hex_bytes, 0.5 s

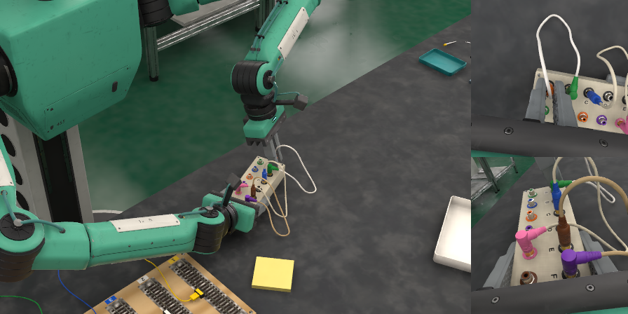R 27 1082 1182, 42 34 84, 89 0 -45, 70. L 87 1038 1259, 25 96 -9, -44 3 -90, 9. Camera 1103, 0 63 77, 100 0 0

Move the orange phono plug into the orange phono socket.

7FC7FC80F80180080074E7F97FC7E57C480E90FFEE
